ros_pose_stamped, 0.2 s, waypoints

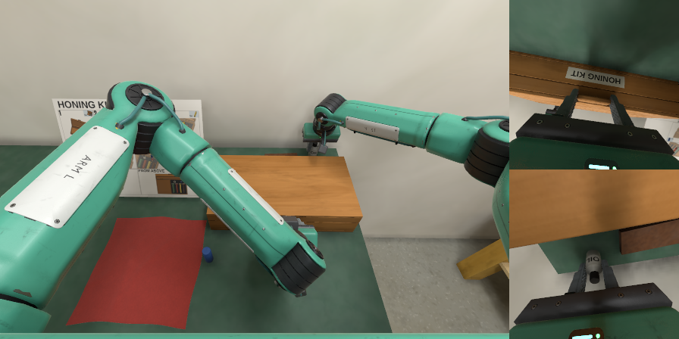R 758 -215 842, 27 0 -96, 1 100 0, 28. L 435 -79 882, 74 -2 -67, 2 100 -1, 60. Base. Head 0 48. Camera 134 -2 1435, 66 0 -75, 0 -100 0
right_pose: {position: {x: 0.7581, y: -0.2153, z: 0.8422}, orientation: {x: 0.007, y: 0.991, z: 0.000, w: 0.137}}
right_gripper: {position: 0.0285}
left_pose: {position: {x: 0.4352, y: -0.0788, z: 0.8821}, orientation: {x: 0.007, y: 0.913, z: -0.006, w: 0.408}}
left_gripper: {position: 0.0599}
base: {forward: 0.0000, left: 0.0000, turn_left: 0.000}
head: {pan: 0.000, tilt: 0.846}

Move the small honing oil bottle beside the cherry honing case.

right_pose: {position: {x: 0.7582, y: -0.2151, z: 0.8763}, orientation: {x: 0.006, y: 0.991, z: -0.001, w: 0.137}}
right_gripper: {position: 0.0235}
left_pose: {position: {x: 0.4335, y: -0.0777, z: 0.8785}, orientation: {x: 0.008, y: 0.916, z: -0.003, w: 0.402}}
left_gripper: {position: 0.0556}
base: {forward: -0.0001, left: -0.0002, turn_left: 0.000}
